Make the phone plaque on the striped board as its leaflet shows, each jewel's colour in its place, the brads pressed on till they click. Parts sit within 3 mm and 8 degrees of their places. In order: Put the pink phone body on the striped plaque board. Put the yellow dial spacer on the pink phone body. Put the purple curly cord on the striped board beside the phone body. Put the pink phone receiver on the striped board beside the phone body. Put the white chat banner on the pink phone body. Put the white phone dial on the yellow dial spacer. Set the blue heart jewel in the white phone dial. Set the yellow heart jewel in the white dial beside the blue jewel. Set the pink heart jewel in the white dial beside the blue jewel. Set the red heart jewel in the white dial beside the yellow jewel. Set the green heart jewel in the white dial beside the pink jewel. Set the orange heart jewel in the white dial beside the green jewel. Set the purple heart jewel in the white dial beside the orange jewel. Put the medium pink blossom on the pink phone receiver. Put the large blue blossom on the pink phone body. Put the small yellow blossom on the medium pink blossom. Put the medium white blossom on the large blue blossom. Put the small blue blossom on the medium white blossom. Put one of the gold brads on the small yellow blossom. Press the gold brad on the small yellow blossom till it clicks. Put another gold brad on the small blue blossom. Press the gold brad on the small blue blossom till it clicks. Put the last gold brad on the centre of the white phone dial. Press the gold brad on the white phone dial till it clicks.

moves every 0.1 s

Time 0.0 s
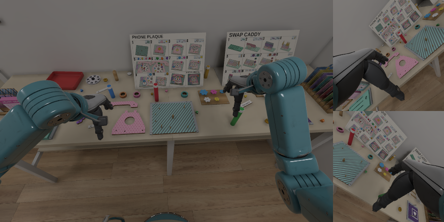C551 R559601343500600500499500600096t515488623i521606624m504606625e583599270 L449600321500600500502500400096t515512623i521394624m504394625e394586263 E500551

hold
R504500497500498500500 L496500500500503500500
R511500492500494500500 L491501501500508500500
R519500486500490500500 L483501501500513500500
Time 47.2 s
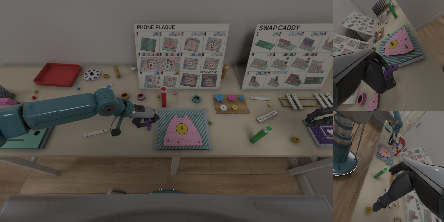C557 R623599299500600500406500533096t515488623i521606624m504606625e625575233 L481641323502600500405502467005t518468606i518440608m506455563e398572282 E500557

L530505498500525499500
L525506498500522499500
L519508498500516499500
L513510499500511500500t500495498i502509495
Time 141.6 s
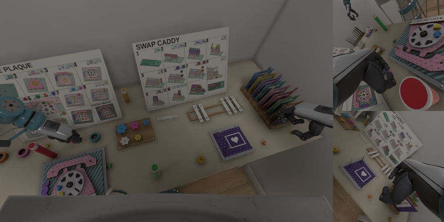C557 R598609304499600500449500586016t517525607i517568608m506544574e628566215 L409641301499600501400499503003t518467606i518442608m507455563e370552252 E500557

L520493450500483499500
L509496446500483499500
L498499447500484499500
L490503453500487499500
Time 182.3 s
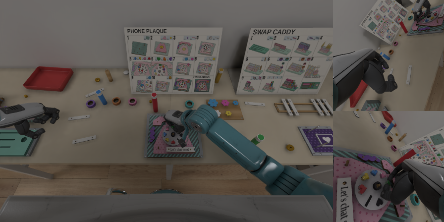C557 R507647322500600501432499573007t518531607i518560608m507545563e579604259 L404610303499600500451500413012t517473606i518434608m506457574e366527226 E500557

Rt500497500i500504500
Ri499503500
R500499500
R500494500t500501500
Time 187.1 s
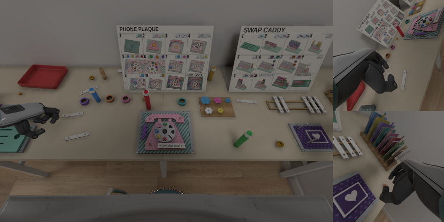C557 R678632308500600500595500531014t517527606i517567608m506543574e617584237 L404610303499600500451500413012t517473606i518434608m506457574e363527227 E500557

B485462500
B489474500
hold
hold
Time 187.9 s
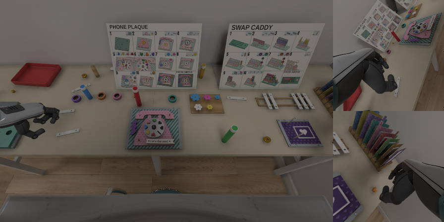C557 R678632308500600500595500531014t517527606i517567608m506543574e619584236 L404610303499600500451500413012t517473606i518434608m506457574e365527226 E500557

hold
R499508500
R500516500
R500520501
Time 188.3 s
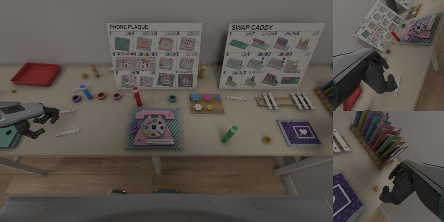C557 R678636308500600500595500531014t517527606i517567608m506543574e618584236 L404610303499600500451500413012t517473606i518434608m506457574e365527226 E500557

R499518501
R499511500
R500504500
hold
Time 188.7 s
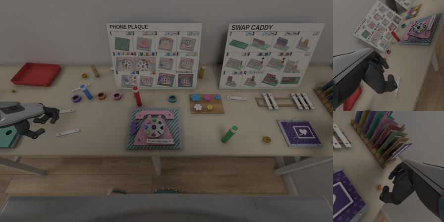C557 R678640308500600500595500531014t517527606i517567608m506543574e617586238 L404610303499600500451500413012t517473606i518434608m506457574e366527226 E500557

hold
R500507500
R501514500
R501518500
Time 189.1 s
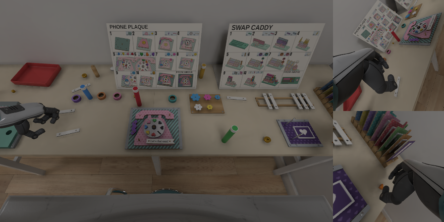C557 R678644308500600500595500531014t517527606i517567608m506543574e617586238 L404610303499600500451500413012t517473606i518434608m506457574e366527226 E500557

R501517500
R500515500
R500513500
R500509500
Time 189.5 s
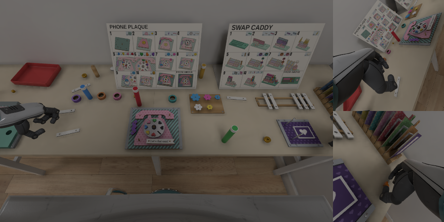C557 R678651308500600500595500531014t517527606i517567608m506543574e615588241 L404610303499600500451500413012t517473606i518434608m506457574e366527226 E500557

R500505500500501500500
R500503500
hold
hold
Rt500503500i500497500
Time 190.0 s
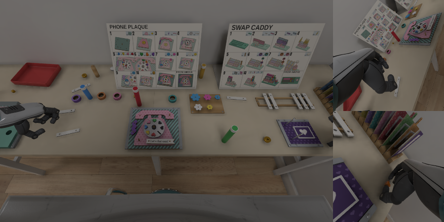C557 R678652308500600500595500530014t517527606i517567608m506543574e615588241 L404610303499600500451500413012t517473606i518434608m506457574e366527226 E500557

Rt500505500i500495500
hold
Ri501495500
Ri501495500
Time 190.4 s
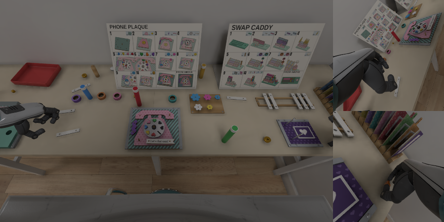C557 R678652308500600500595500530006t517532606i518562608m506543574e615588241 L404610303499600500451500413012t517473606i518434608m506457574e366527226 E500557

Rt500501500i501495500
Rt500502500i500495500
Rt500501500i500499500
Rt500501499i500498498
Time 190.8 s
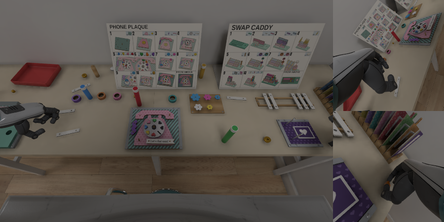C557 R678651308500600500595500530004t517532607i518559609m506543574e615588241 L404610303499600500451500413012t517473606i518434608m506457574e366527226 E500557

Rt501503498i501496497m500500497
Rt501505497i501495497
Rt501504498m500500497
Rt500505498i501494498m500500497
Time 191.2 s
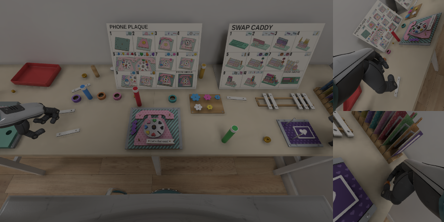C557 R678652308500600500595500530003t518533606i519558608m506543571e615588241 L404610303499600500451500413012t517473606i518434608m506457574e366527226 E500557

Rm500500497
Rm500500497
Ri501494497m500500497
R500495500
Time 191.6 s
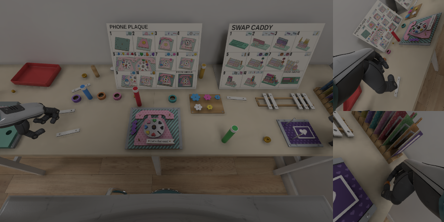C557 R678651308500600500595500530003t518533606i519558608m506543567e615588241 L404610303499600500451500413012t517473606i518434608m506457574e366527226 E500557

R499489500m500500497
R494479500500498500500
R486472501500497500500
R472468503500495500500m500501498
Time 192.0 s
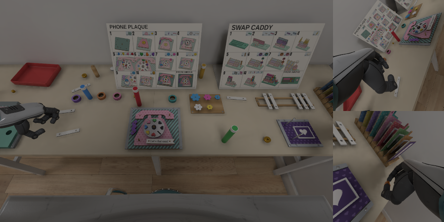C557 R674642309500600500594500533003t518533606i519558608m506543565e616588237 L404610303499600500451500413012t517473606i518434608m506457574e366527226 E500557

R459469505500492500500
R450472506500490501500e499501480
R445475507499489501500
R442478507499489501500
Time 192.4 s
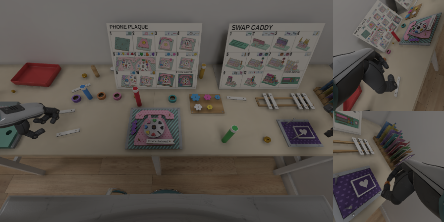C557 R653630311501600500588500547003t518533606i519558608m506544563e615588228 L404610303499600500451500413012t517473606i518434608m506457574e366527226 E500557

R441481507500489501500
R440483507500489501500
R440485507500488501500e496504501
R439487508499488501500e497503506
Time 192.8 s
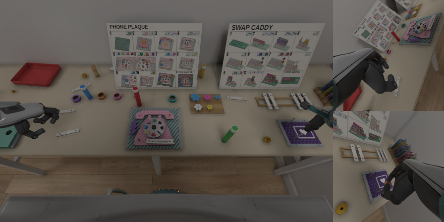C557 R627623313501600500579500561003t518533606i519558608m506544563e613591226 L404610303499600500451500413012t517473606i518434608m506457574e366527226 E500557

R439489508499488501500
R439490508500488501500
R439491507500488501500
R439492508500488501500
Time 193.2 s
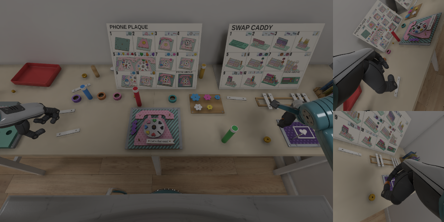C557 R601618316500600500567500574003t518533606i519558608m506544563e609594232 L404610303499600500451500413012t517473606i518434608m506457574e366527226 E500557

R438493508500488501500
R438494508500488501500
R439496507499488500500e480511529
R439497507499488500500e477510529
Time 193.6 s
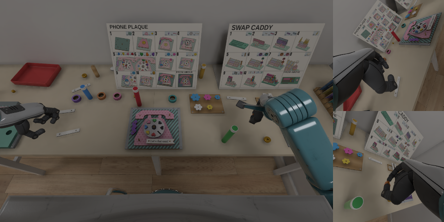C557 R575616319501600499554500584003t518533606i519558608m506544563e601599243 L404610303499600500451500413012t517473606i518434608m506457574e366527226 E500557

R439498507500488501500e473510528
R439500507500488501500
R439502507500488501500
R439503508500488501500
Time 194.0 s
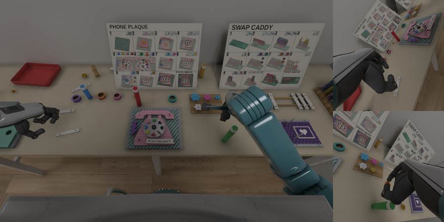C557 R549616322500600500538500593003t518533606i519558608m506544563e588603254 L404610303499600500451500413012t517473606i518434608m506457574e366527225 E500557

R439505507500488500500
R440507507500488500500
R440509507500488501500e467500516
R440513507500488501500e468499514
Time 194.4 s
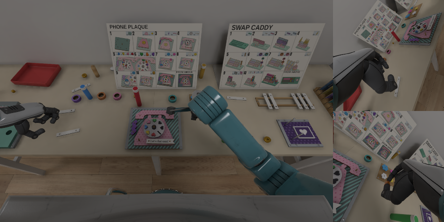C557 R523620325501600499521501598003t518533606i519558608m506544563e573604262 L404610303499600500451500413012t517473606i518434608m506457574e366527226 E500557

R442517507500489501500e468499511
R444523507500489501500e469499507
R447528506500490501500e472498504
R457533505501492501500
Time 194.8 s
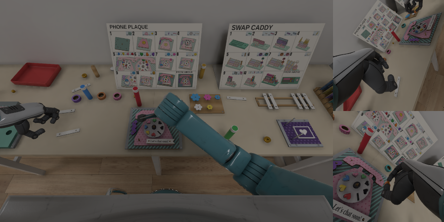C557 R499630327501600499506501600003t518533606i519558608m506544563e559603266 L404610303499600500451500413012t517473606i518434608m506457574e366527226 E500557

R468536504501494501500
R482534502500496501500
R492528500500498501500
R498517500
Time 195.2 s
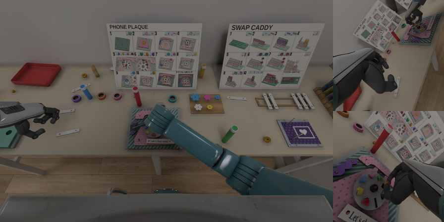C557 R492643328501600499501501600003t518533606i519558608m506544563e554604265 L404610303499600500451500413012t517473606i518434608m506457574e366527226 E500557

R500506500
hold
hold
R501501500
R502503500500502500500
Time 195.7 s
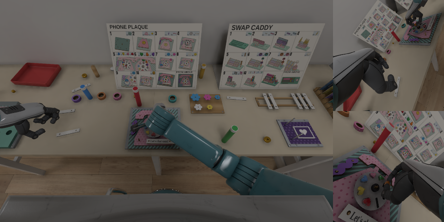C557 R492644328500600499501501600003t518533606i519558608m506544563e554604264 L404610303499600500451500413012t517473606i518434608m506457574e366527226 E500557

R502505500
R501505500
R501505500
R501505500
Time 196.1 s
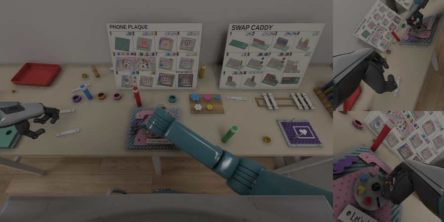C557 R493646328500600499503501600003t518533606i519558608m506544563e554604264 L404610303499600500451500413012t517473606i518434608m506457574e366527226 E500557

hold
R500502500
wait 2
Rt500503498i501495497
Rt500501499i500498499
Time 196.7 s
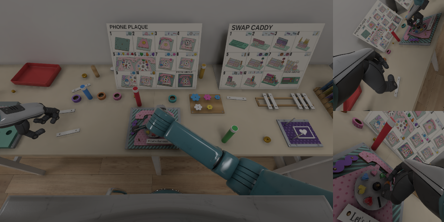C557 R493646328500600499503501600003t518533606i519558608m506544563e554604264 L404610303499600500451500413012t517473606i518434608m506457574e366527226 E500557

Rt500499500i500501500
Rt500498500
Rt500497500i500502500
Rt500497500i500503500
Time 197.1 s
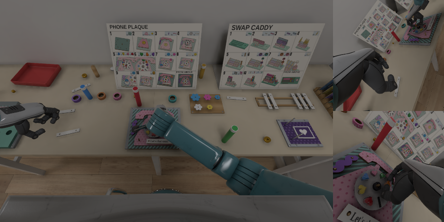C557 R493646328500600499503501600007t517531606i518560608m506544563e554604264 L404610303499600500451500413012t517473606i518434608m506457574e366527226 E500557

Rt500496500i500504500
Rt500499500i499504499m500499504
Rm500499507 L501500500500501500500
R500495500m500499507 L504500501500505500500
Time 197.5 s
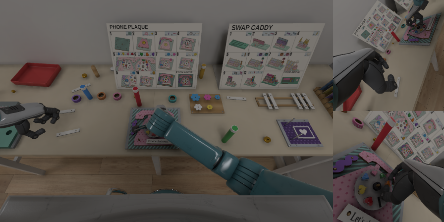C557 R493646328500600499503501600010t517529606i518564608m506543568e554604264 L404610303499600500449500414012t517473606i518434608m506457574e366527226 E500557

R501489500t500498500i500503500m500500506 L507501502500510500500i500499500
R505482501500499500500i500502500m500500504 L511501504500517500500
R512476501500497500500m500500503 L515501505500522500500
R524472501499494500500e525498507 L518500507500527500500
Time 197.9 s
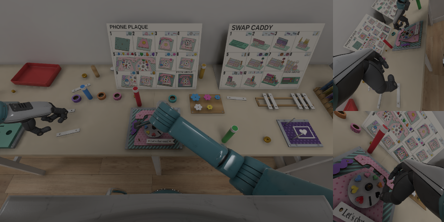C557 R497638328500600499500501600013t518527606i518566608m506543573e556604264 L410610305499600500428500430013t517473606i518433608m506457574e365531230 E500557

R537472500499492500500e538497506 L520500507500530500500
R546473499500490500500 L522500507500531500500
R551475496500489500500 L522501507500532500500
R554478492500490500500 L521500507500532500500
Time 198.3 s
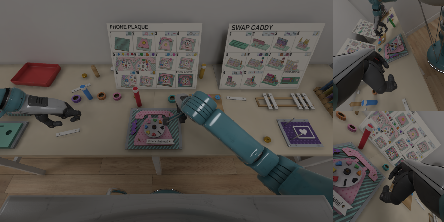C557 R516626327500600500485500599013t518527606i518566608m506543574e575603265 L419611308500600501405500470013t517473606i518433608m506457574e366541240 E500557

R555480490500490499500m500501501 L521500507500532500500
R556482488499490499500 L521500507500531500500
R556483487499490500500 L521501507500531500500
R556485484499491500500e559472476 L521501507500532500500
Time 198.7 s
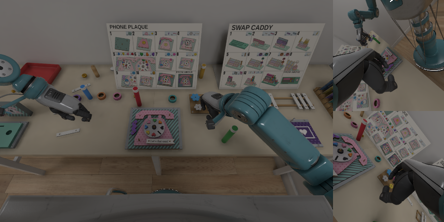C557 R540619322500600500471500596013t518527606i518566608m506544574e598596258 L428611311501600501401500516013t517473606i518433608m506457574e371552254 E500557

R556486483500492500500 L522501507500532501500e521516539
R556487481500492500500 L522500507500531501500e523512538
R555489481499492500500 L521500507500530501500e525510536
R547492483499493500500 L518501505500527500500
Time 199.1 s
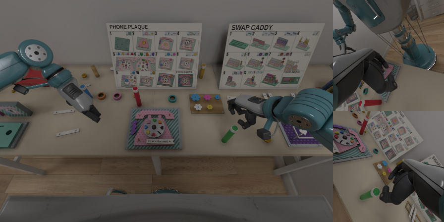C557 R563613314501600500459500591013t518527606i518566608m506544574e623578244 L437611314500600501419500558013t517473606i518433608m506457574e380558271 E500557

R539494485500495500500 L515501505500522500500
R535495486500496500500 L513501504500519500500
R529496488499496500500 L511500504500517501500
R521498492499497500500e509467488 L510500503500515501500
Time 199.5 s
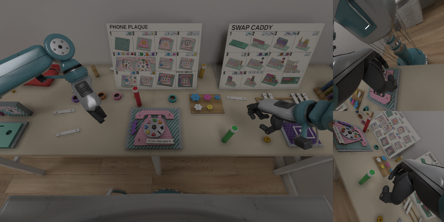C557 R577611309501600500453501588013t518527606i518566608m506544574e635552235 L442611316500600500438500579013t517473606i518433608m506457574e388560280 E500557

R517499493500497500500e500500480 L510500504500514500500
R518499492500498500500e495517474 L509500503500514500500
R519500492500498500500e494516475 L511500503500516500500
R519503492500498500500 L516500505500522500500e524496520
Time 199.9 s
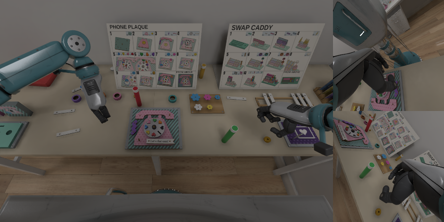C557 R584611306500600500450500587013t518527606i518566608m506544574e634555225 L447611317501600500458500591013t517473606i518433608m506457574e395561286 E500557

R517506492500498500500 L520501506500528500500e529489526
R511504495 L522501507500531500500e532481527
R504501499 L521500507500532500500e534476526
L521500507501532500500e535475523
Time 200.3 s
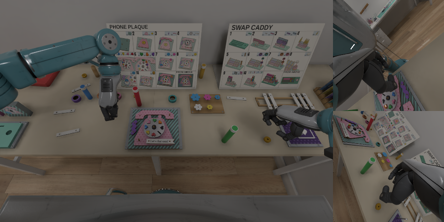C557 R588612304500600500449500586013t518527606i518566608m506544574e632558220 L455611320501600499503500600013t517473606i518433608m506457574e408554297 E500557

L520500507501530500500e535476519
L519500506500527500500e533478515
L516500505500523500500e528486510
L512501504501518500500e520495506
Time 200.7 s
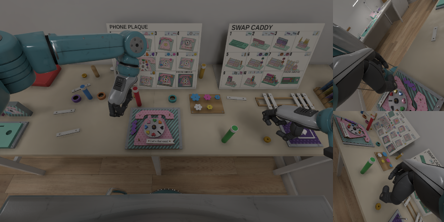C557 R588613305500600500449500586013t518527606i518566608m506544574e632558220 L463612323501600499540500592013t517473606i518433608m506457574e422545304 E500557

L508501503501513500500e514498504
L504500501500507500500
hold
L500500500
hold
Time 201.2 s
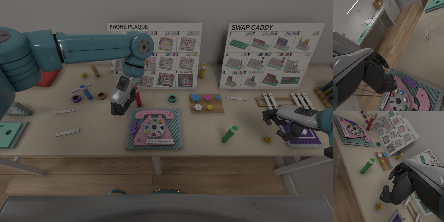C557 R588612304500600500449500586013t518527606i518566608m506544574e632558220 L464611323501600500548500588013t517473606i518433608m506457574e426545305 E500557

B500501500
B501504500
B502510500
B503516500
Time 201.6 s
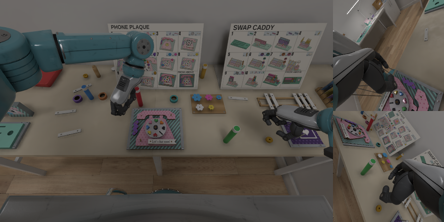C557 R588613304500600500449500586013t518527606i518566608m506544574e633558220 L464611323500600500548500588013t517473606i518433608m506457574e426545304 E500557

B504522500
B505528500
B506533500
B507538501
